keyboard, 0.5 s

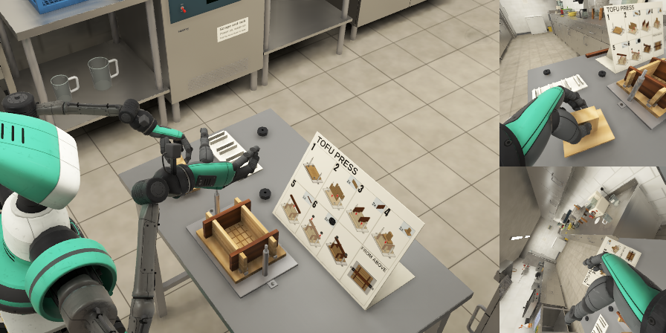R -38 863 941, 24 4 97, 93 26 -24, 96, tips 15 -12 123, 21 106 124, 4 106 125, -13 107 122, -28 104 102. L -213 1312 1336, 23 84 -49, -91 0 -42, 22, tips 15 -29 123, 24 -66 125, 5 -66 125, -10 -41 62, -21 -39 56. Base. Camera 1409, 0 70 71, 100 -1 0

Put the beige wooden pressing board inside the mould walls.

L> d31 r78 s40 q2 x15 thumb -2 16 10 index 1 -9 4 middle 1 -8 4 ring 0 0 -3 little 0 -1 -4
